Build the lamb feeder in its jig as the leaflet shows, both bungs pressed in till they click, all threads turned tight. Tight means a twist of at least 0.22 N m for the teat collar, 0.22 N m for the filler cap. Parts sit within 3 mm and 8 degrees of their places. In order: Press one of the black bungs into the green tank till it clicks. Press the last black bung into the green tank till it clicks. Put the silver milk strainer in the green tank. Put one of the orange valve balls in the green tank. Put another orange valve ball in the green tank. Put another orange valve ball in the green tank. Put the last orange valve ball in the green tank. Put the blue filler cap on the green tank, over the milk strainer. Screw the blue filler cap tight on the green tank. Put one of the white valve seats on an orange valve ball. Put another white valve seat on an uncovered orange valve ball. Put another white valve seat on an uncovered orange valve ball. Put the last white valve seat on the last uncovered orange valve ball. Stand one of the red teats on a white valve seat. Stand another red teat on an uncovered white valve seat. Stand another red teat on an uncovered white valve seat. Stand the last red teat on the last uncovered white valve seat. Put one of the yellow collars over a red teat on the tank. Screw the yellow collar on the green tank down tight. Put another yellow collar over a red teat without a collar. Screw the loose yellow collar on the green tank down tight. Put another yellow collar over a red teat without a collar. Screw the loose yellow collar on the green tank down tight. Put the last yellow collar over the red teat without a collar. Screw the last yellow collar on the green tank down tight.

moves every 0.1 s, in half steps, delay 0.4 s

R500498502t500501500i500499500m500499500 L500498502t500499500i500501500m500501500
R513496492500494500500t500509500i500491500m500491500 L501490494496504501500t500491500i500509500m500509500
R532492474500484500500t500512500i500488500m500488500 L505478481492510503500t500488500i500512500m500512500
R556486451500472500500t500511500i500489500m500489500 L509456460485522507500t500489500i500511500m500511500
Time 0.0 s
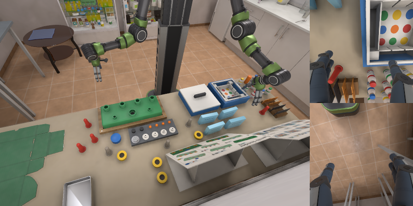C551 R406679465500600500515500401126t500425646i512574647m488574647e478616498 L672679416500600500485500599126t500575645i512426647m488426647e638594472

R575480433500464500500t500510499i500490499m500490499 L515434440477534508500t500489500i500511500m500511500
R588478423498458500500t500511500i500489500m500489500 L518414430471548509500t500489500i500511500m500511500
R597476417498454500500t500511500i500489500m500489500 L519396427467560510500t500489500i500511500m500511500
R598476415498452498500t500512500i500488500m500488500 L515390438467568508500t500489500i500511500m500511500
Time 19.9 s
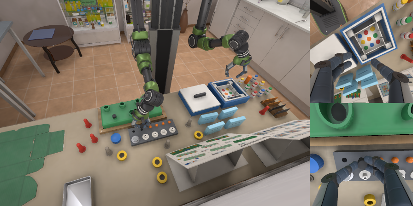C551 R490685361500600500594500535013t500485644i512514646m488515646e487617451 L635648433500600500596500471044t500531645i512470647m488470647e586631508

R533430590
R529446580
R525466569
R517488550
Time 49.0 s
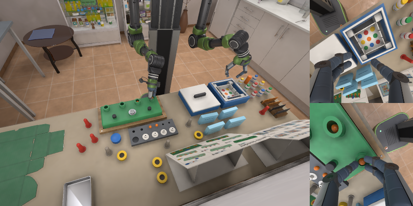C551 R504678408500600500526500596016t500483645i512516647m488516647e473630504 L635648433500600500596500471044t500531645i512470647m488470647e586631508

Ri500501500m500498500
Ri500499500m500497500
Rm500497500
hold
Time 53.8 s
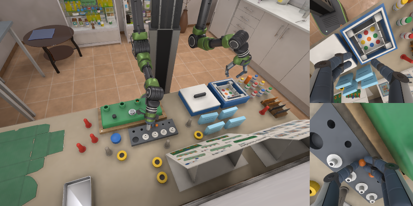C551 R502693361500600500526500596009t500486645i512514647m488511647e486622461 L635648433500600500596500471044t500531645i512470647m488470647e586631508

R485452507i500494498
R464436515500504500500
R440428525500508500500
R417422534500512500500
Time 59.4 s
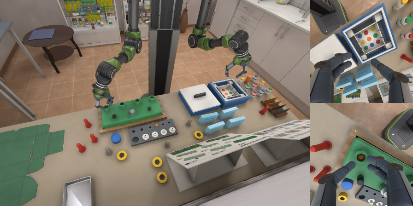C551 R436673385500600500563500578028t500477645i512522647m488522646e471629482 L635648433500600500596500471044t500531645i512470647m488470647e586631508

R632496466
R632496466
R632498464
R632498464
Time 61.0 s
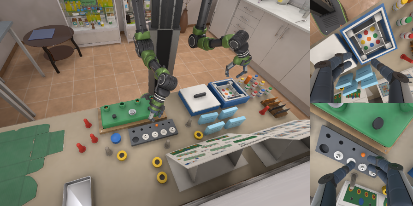C551 R512674364499600500563500578028t500477645i512522647m488522646e491621459 L635648433500600500596500471044t500531645i512470647m488470647e586631508

hold
hold
hold
hold
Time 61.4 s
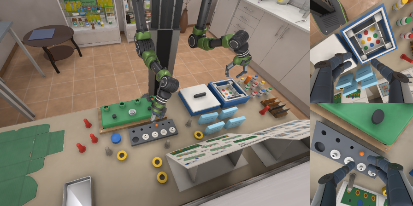C551 R512676364500600500563500578028t500477645i512522647m488522646e492620458 L635648433500600500596500471044t500531645i512470647m488470647e586631508

hold
hold
R496498501
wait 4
R498520502
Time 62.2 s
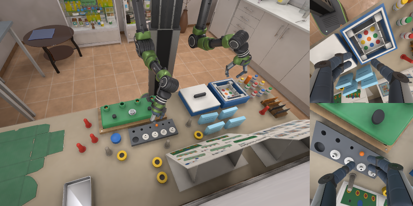C551 R512676364500600500563500578028t500477645i512522647m488522646e492620458 L635648433500600500596500471044t500531645i512470647m488470647e586631508

R498542502
R498562502
R498566502
R498560502
R498552502
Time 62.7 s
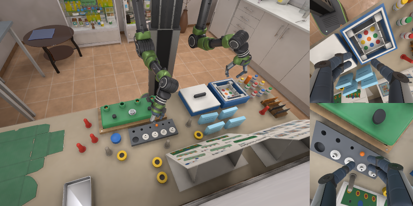C551 R512679364499600500563500578028t500477645i512522647m488522646e492620458 L635648433500600500596500471044t500531645i512470647m488470647e586631508

R498540502
R498530502t500504500i500495500m500496500
R498518502t500505500m500495500
Ri500494500
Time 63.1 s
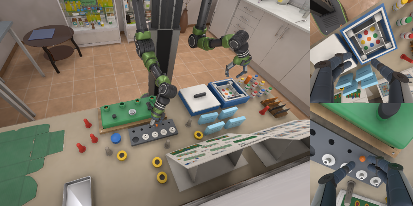C551 R512689364499600500563500578028t500477645i512522647m488522646e492620457 L635648433500600500596500471044t500531645i512470647m488470647e586631508

Rt500505500i500494500m500495500
R500500500t500505500i500494500m500495500
Rt500505500i500494500m500495500
Rt500505500i500494500m500495500
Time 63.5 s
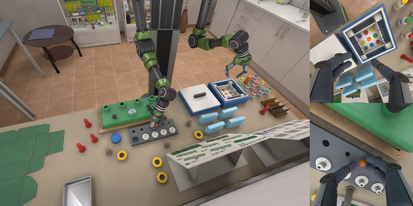C551 R512693364499600500563500578019t500481645i512517647m488518646e492619457 L635648433500600500596500471044t500531645i512470647m488470647e586631508

Rt500501500i500500499m500495500
Rt500502499i500497499m500499499
Rt500505498i500495498m500497498
Rt500507497i500493498m500496498
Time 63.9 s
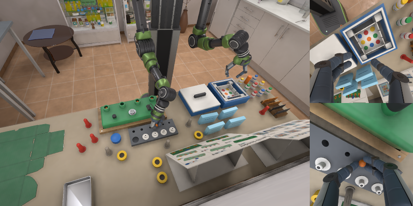C551 R512693364500600500563500578010t500486646i512513647m488513647e492619456 L635648433500600500596500471044t500531645i512470647m488470647e586631508

R498500502
hold
R498490502
R496472503
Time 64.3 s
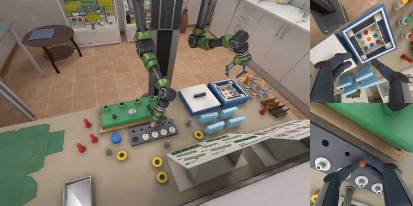C551 R512693364500600500563500578009t500487645i512512647m488512646e492619456 L635648433500600500596500471044t500531645i512470647m488470647e586631508

R489450508
R473432517
R447426530
R421426545
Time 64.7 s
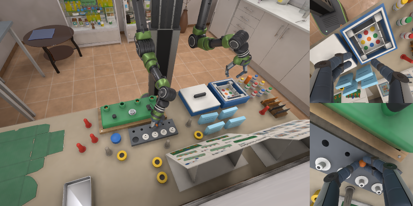C551 R512692364500600500563500578008t500487645i512512647m488512646e492620457 L635648433500600500596500471044t500531645i512470647m488470647e586631508

R400434555
R388442563
R382448566
R380450567
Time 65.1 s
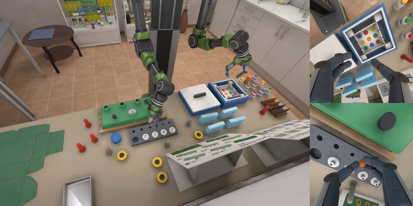C551 R505681367500600500563500578008t500487645i512512647m488512646e488623463 L635648433500600500596500471044t500531645i512470647m488470647e586631508

R382450566
R382450566
R386454566
R392458563
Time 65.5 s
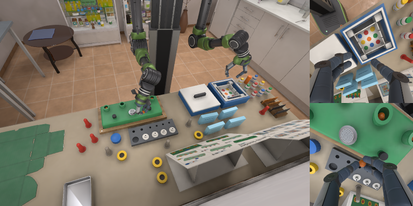C551 R486672378500600500563500578008t500487645i512512647m488512646e481628476 L635648433500600500596500471044t500531645i512470647m488470647e586631508

R404472554
R421488545
R445504532
R469514520
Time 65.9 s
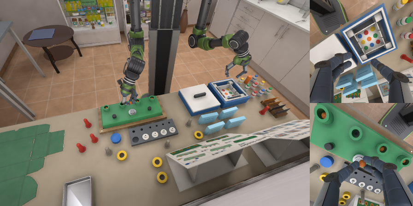C551 R467664388500600500563500578008t500487645i512512647m488512646e476630486 L635648433500600500596500471044t500531645i512470647m488470647e586631508

R487516508
hold
hold
hold
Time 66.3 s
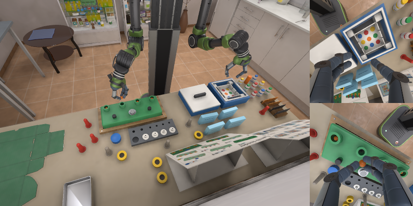C551 R457664394500600500563500578008t500487645i512512647m488512646e475630491 L635648433500600500596500471044t500531645i512470647m488470647e586631508

hold
hold
hold
R500500502
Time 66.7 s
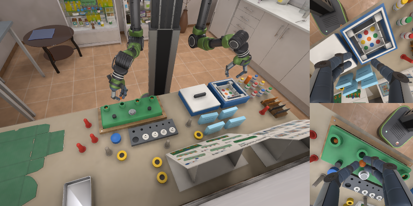C551 R456665394500600500563500578008t500487645i512512647m488512646e475630491 L635648433500600500596500471044t500531645i512470647m488470647e586631508

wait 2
R500522502
R500544502
R501558504
R499556504
R498544502
R498532502t500504499i500495498
R500518502t500501500i500498500m500499500
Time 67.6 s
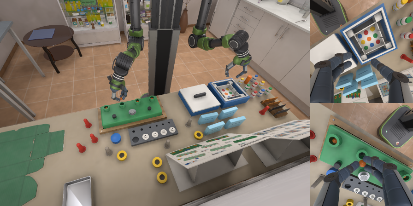C551 R456669394500600500563500578008t500487645i512512647m488512646e475630492 L635648433500600500596500471044t500531645i512470647m488470647e586631508

R500508502t500499500i500501500m500501500
Rt500498500i500502500m500502500
Rt500497500i500504500m500504500
Rt500496500i500505500m500505500
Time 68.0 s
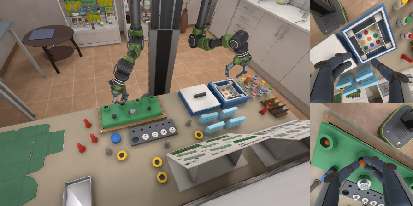C551 R456677394500600500563500578008t500487645i512512647m488512646e476631493 L635648433500600500596500471044t500531645i512470647m488470647e586631508

Rt500493500i500510500m500507500
Rt500494500i500510499m500506500
Ri500508499
Rt500498500i500502500
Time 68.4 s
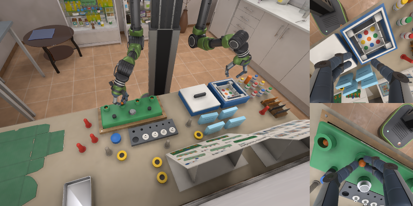C551 R456677394500600500563500578014t500484645i512515647m488515647e476631493 L635648433500600500596500471044t500531645i512470647m488470647e586631508

Ri500499500
hold
Ri500498500
hold
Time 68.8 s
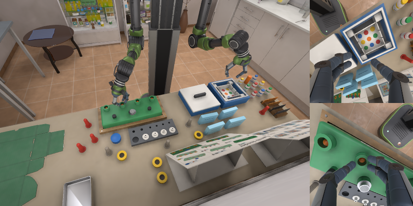C551 R456677394500600500563500578028t500478646i512524646m488521647e476631493 L635648433500600500596500471044t500531645i512470647m488470647e586631508

hold
R498480488500502498500t500491500i500508500m500509500
R497464472500504498500t500483500i500517500m500517500
R493462438500506500500t500481500i500519500m500519500
R491476408500506500500
R489490382500506500500
R488498368500506500500
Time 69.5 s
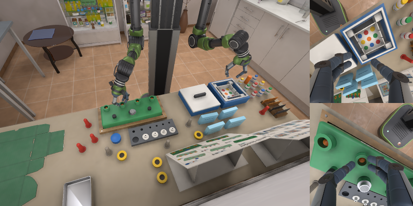C551 R456676393500600500563500577036t500473646i512526647m488526647e475630491 L635648433500600500596500471044t500531645i512470647m488470647e586631508

R487502364500508500500
R487504364498508500500
R489506372498508500500
R489510382498506500500
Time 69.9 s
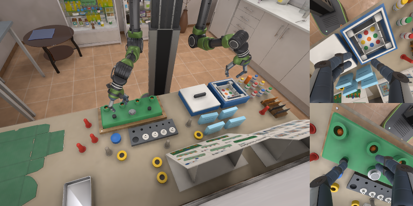C551 R455673378500600500566500575067t500457646i512542647m488542647e474627474 L635648433500600500596500471044t500531645i512470647m488470647e586631508

R493518404498506500500
R493524428
R496528458
R499524482498502500500
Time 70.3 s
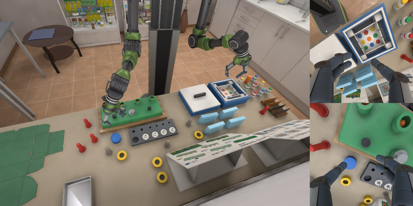C551 R453674356500600501569499572068t500457646i512542646m488542647e472618452 L635648433500600500596500471044t500531645i512470647m488470647e586631508

R500516498
hold
hold
hold
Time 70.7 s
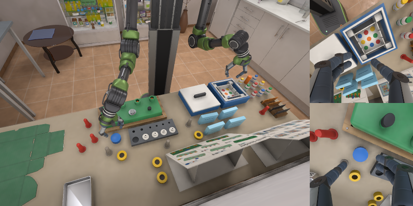C551 R452678344500600501571499571068t500457646i512542646m488542647e471612441 L635648433500600500596500471044t500531645i512470647m488470647e586631508

hold
R500520500
R500542500
R498560500
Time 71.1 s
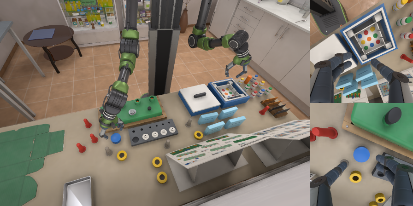C551 R452680344500600500571500570068t500457646i512542646m488542647e471612441 L635648433500600500596500471044t500531645i512470647m488470647e586631508

R498564500
R498560502
R500550502
R501540504
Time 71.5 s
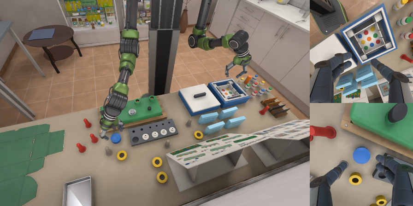C551 R452685343500600500571500570068t500457646i512542646m488542647e471610440 L635648433500600500596500471044t500531645i512470647m488470647e586631508

R501530504t500504500i500496500m500496500
R501518504t500505500i500495500m500495500
Rt500505500i500495500m500495500
Rt500505500i500495500m500495500
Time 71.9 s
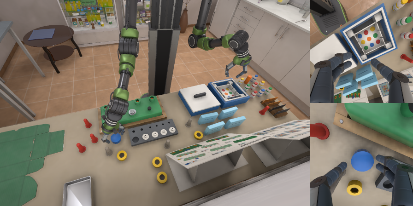C551 R452694343500600500571500570068t500457646i512542646m488542647e471607436 L635648433500600500596500471044t500531645i512470647m488470647e586631508

R500498502t500505500i500495500m500495500
Rt500505500i500495500m500495500
Rt500505500i500495500m500495500
Rt500501500i500499500m500499500
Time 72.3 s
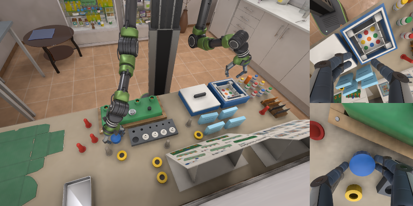C551 R452697343500600500571500570058t500462646i512537647m488537647e471606435 L635648433500600500596500471044t500531645i512470647m488470647e586631508

Rt500507498i500496499m500495499
Rt500513497i500491498m500491498
Rt500517496i500488498m500487498
Rt500515497
Rt500515497i500487498m500486498
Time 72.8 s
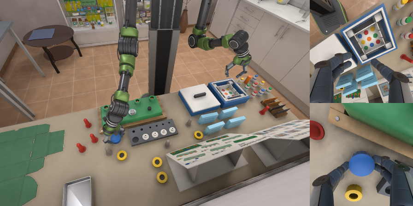C551 R452697343500600500571500570052t500465646i512534647m488534647e471606434 L635648433500600500596500471044t500531645i512470647m488470647e586631508

hold
Rm500487497
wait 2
R501480504500498500500
R501460508500496500500
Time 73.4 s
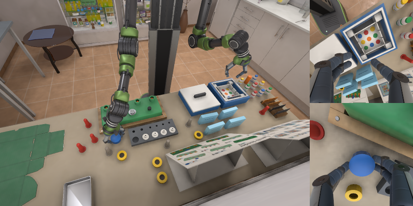C551 R452697343500600500571500570050t500467645i512533646m488534647e471606434 L635648433500600500596500471044t500531645i512470647m488470647e586631508

R507440517500490500500
R516428532500486500500
R530418553500480500500
R543414569500474500500
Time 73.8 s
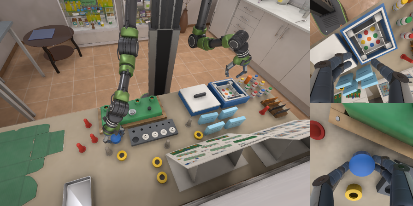C551 R452695343500600500571500571050t500467645i512533646m488534647e471607436 L635648433500600500596500471044t500531645i512470647m488470647e586631508

R552414586500470500500
R557418591500468500500
R558420597502468500500
R558424595502466500500
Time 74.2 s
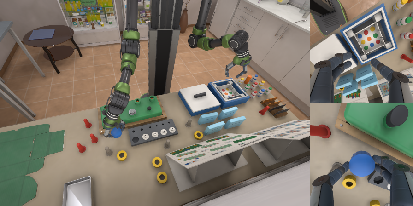C551 R456682350500600500564500577050t500467645i512533646m488534647e473617450 L635648433500600500596500471044t500531645i512470647m488470647e586631508

R555430592502468500500
R550440584502470500500
R544458573502474498500
R536478561502478498500
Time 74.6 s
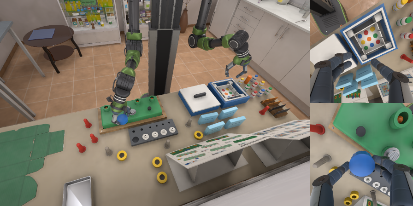C551 R465669365500600499549501587050t500467645i512533646m488534647e475625466 L635648433500600500596500471044t500531645i512470647m488470647e586631508

R523500538
R512514520
R503518508500498500500
R501516504
